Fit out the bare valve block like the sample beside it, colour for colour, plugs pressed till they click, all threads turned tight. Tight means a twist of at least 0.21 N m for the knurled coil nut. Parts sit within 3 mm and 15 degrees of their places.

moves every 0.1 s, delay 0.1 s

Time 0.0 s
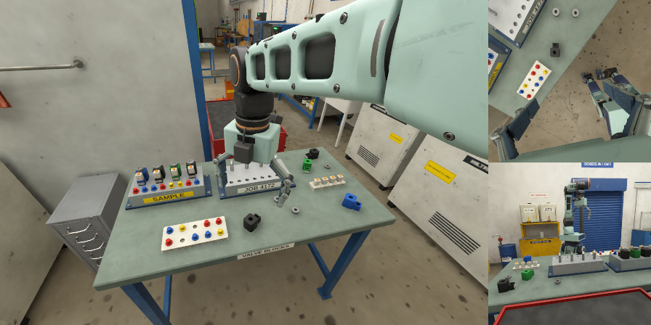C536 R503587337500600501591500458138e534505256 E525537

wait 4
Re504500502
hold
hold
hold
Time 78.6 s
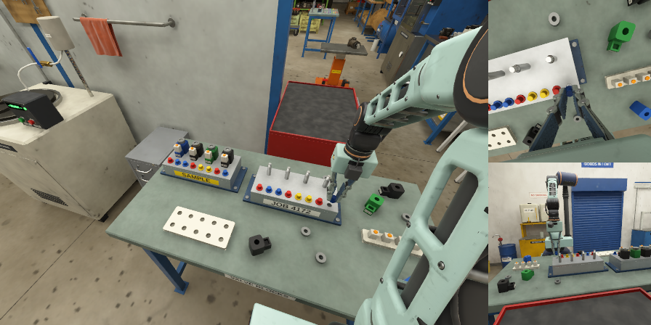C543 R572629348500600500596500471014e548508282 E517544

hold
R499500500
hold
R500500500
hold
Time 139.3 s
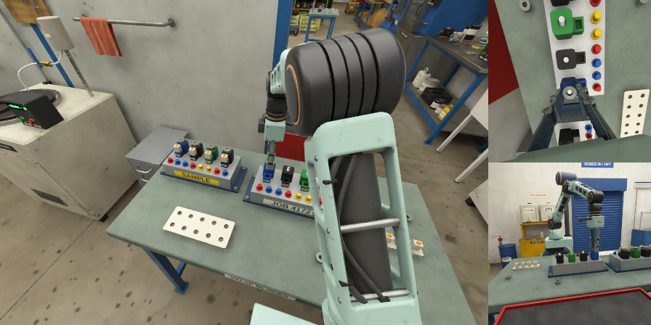C543 R524624384499600499475499403030e521522304 E517544

R500498501500552499500
R500498500500540500500
R500498500501524500500
R500498500500512500500
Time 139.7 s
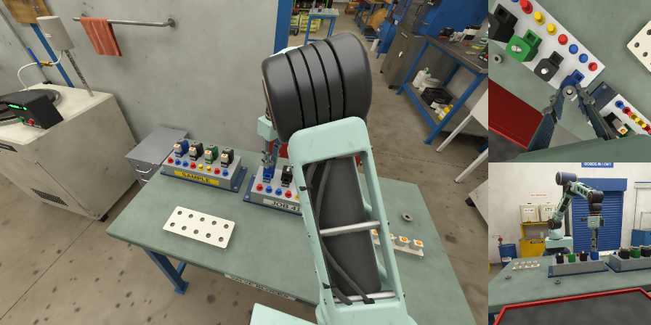C543 R524624384499600499421499439029e516523303 E517544

R499498500500504500500
hold
hold
R500498500500500500512
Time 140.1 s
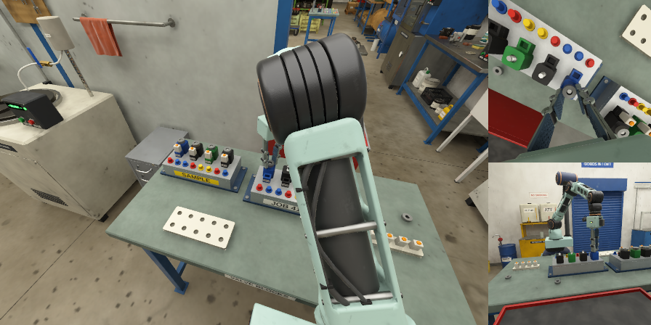C543 R524624384499600500412499453029e515523303 E517544

hold
hold
hold
R500501500500487500500
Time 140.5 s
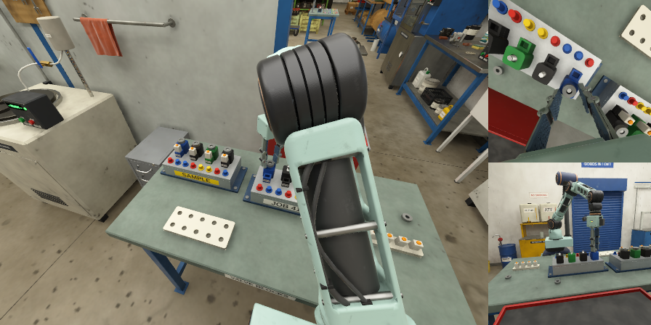C543 R524623385499600500412499453041e515523303 E517544

R500501500500465500500
R500500499500451500500
R501500499500447500500
R501500500499445500500
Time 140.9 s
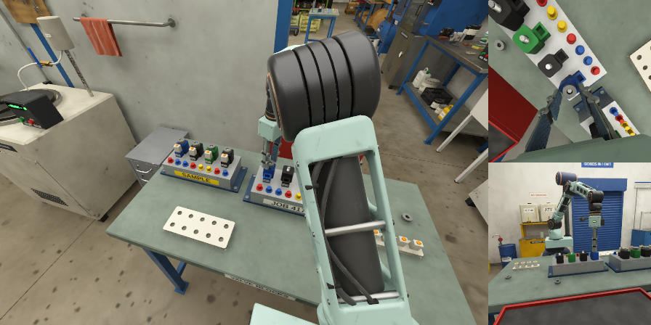C543 R523623384500600500440500420041e518522303 E517544

R500500501499445500500
R500500500500445501500
R500500499500445501500
R501500500500445500500
